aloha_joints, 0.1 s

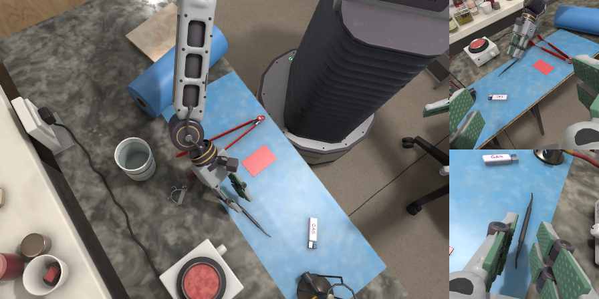R joints -58 137 13 81 27 39 -110, 692 -341 52, 41 65 -64, 84 -54 -1, 27. L joints 52 38 -36 115 -92 68 -12, 549 6 287, 23 -83 -50, -95 -30 6, 112. Torso joints 214. Camera 859 -396 847, -34 0 -94, -19 98 7
[0.911, 0.669, -0.630, 2.010, -1.606, 1.181, -0.202, 1.00, -1.005, 2.394, 0.235, 1.410, 0.469, 0.687, -1.915, 0.24, 0.214]

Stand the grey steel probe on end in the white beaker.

[0.911, 0.669, -0.630, 2.010, -1.606, 1.180, -0.202, 1.00, -1.018, 2.398, 0.245, 1.404, 0.474, 0.680, -1.916, 0.24, 0.214]
